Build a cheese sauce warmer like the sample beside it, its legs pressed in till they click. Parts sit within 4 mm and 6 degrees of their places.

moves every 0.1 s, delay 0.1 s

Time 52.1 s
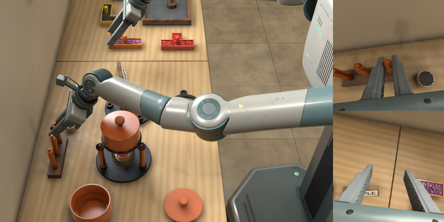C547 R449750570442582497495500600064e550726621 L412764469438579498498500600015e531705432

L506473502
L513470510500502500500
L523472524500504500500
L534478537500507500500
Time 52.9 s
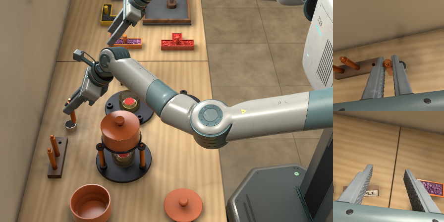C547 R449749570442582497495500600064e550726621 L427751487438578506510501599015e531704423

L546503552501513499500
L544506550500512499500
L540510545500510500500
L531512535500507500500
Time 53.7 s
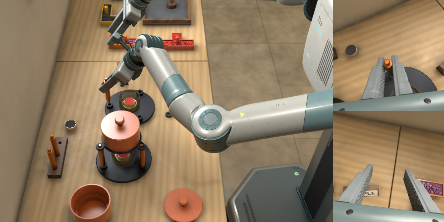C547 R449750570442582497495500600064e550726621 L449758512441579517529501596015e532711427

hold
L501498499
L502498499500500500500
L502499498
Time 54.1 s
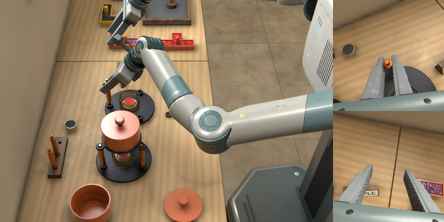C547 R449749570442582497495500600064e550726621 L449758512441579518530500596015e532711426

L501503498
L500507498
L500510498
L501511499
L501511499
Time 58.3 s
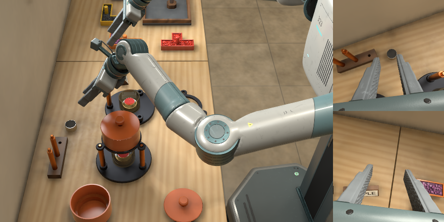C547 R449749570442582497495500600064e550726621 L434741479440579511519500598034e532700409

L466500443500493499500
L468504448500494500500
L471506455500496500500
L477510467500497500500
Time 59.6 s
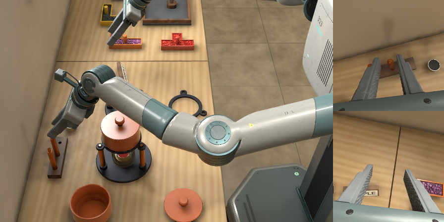C547 R449749570442582497495500600064e550726621 L418746456441580507511500599034e532700409

L493528501
L491535501
L491537501
L492532500
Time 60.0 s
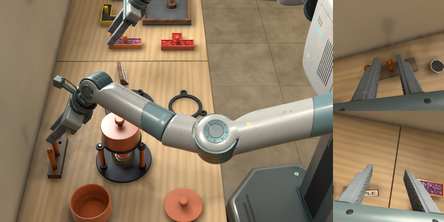C547 R449749570442582497495500600064e550726621 L415756457441580507511500599034e532704415

L495523500499500501500
L497515499
L500507499
L501502499
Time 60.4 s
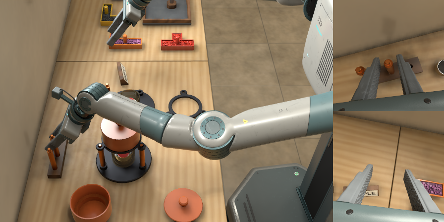C547 R449749570442582497495500600064e550726621 L412764457441580506511501599034e532707419

hold
hold
L502498499500500500466
hold
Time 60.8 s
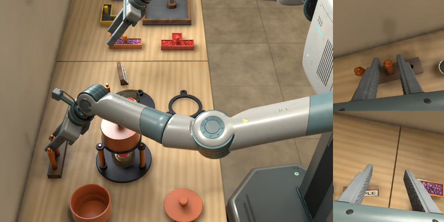C547 R449749570442582497495500600064e550726621 L412765457440580506511501599034e532707419

hold
hold
L502495499
L502488499
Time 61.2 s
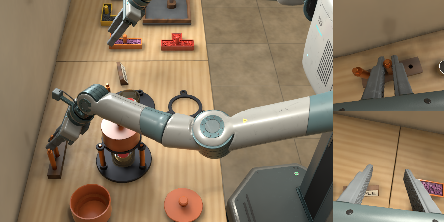C547 R449750570442582497495500600064e550726621 L412765457441580506511501599015e532707419

L503479500
L504470500
L512463506
L524459514501501500500
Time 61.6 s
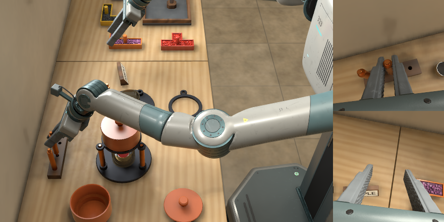C547 R449749570442582497495500600064e550726621 L413758457440580506511501599015e531703417

L537461523501503500500
L548469529500504500500
L556480534500505500500
L559488537500505499500
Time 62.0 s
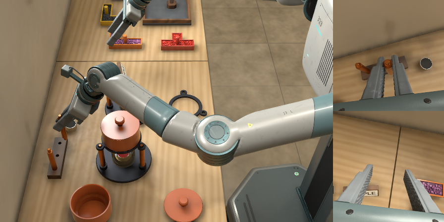C547 R449749570442582497495500600064e550726622 L425746465440580508514501599015e533701406

L561494538500505499500
L561498539501505499500
L561501539501505499500
L561504538500505499500
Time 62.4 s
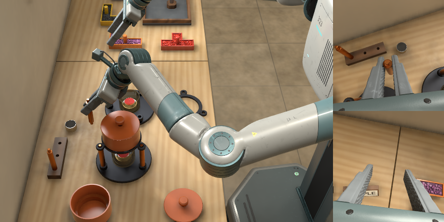C547 R449750570442582497495500600064e550726621 L445744478440580511519501598015e535703401

L561507538500505499500
L560512538500505499500
L555519535500505499500
L546526530500504500500
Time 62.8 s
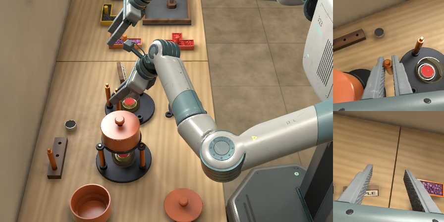C547 R449749570442582497495500600064e550726621 L465747491442580514525501597015e535708403

L534530521
L520528512
L510520505501501499500
hold
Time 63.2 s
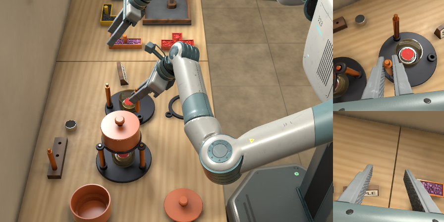C547 R449749570442582497495500600064e550726621 L475757497442580516527501596015e537715405

L502503500
hold
hold
hold
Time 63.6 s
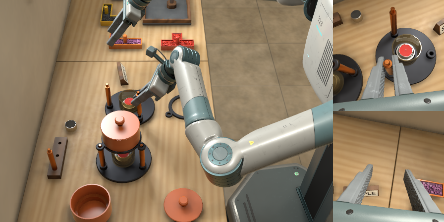C547 R449749570442582497495500600064e550726621 L476759498443580517528500596015e537716405

L501503499500500501500
L501508499
L501511499
L501511499
L501511499
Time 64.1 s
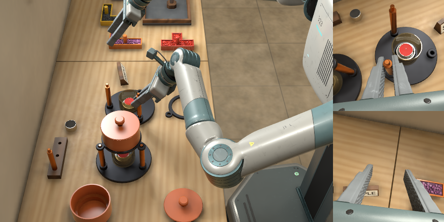C547 R449749570442582497495500600064e550726621 L475761498442580516528500596015e538718405

L501512499
L501511499
L502513499
L501514499
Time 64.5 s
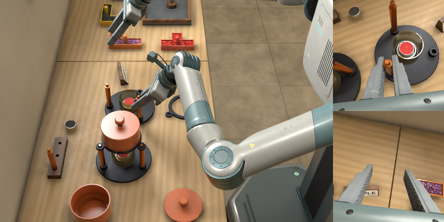C547 R450749570442581497495500600064e550725621 L476763498441579517528500596015e538719405

hold
hold
hold
hold
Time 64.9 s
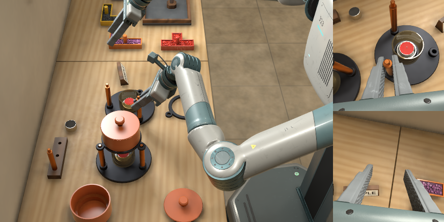C547 R450749569442581497495500600064e550726621 L475763498441579517528500596015e538720405

L501505499500500500500
L501498499
L501496499e498495500
hold
hold
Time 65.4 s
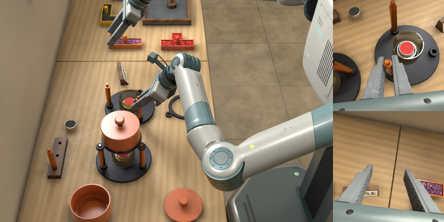C547 R449750570442582497495500600064e550726621 L475763498441579517528500596015e538719404

hold
hold
hold
L502498499
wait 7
L501499499500500500515
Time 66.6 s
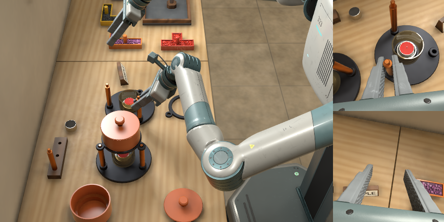C547 R449749570442582497495500600064e550726621 L475763498441579517528500596015e538719404

hold
hold
hold
L502497499
L503488499
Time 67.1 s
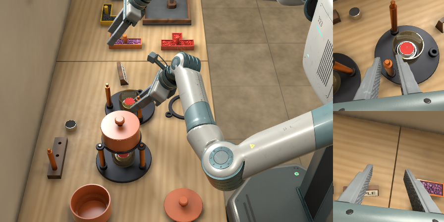C547 R449749570442582497495500600064e550726621 L475763497441579517528500596030e538719404

L505476499
L508461498
L508449496
L504441490
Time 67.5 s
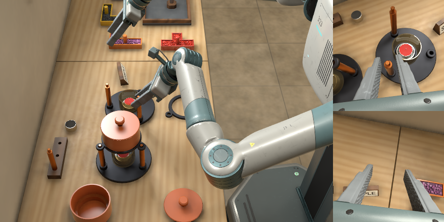C547 R449750570442582497495500600064e550726621 L477755497441579517528500596030e536713404

L497440483499501500500
L483449472499502500500
L471461464500503500500
L461477457500503500500
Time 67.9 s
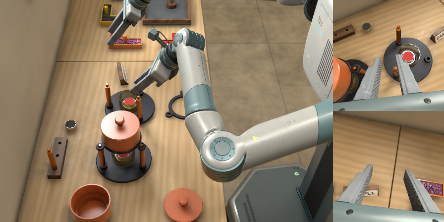C547 R449749570442582497495500600064e550726621 L474736491441579517529501596030e536702398

L455488454500503500504
L452499453500503500500
L451504454500504500500
L451507454500504501500
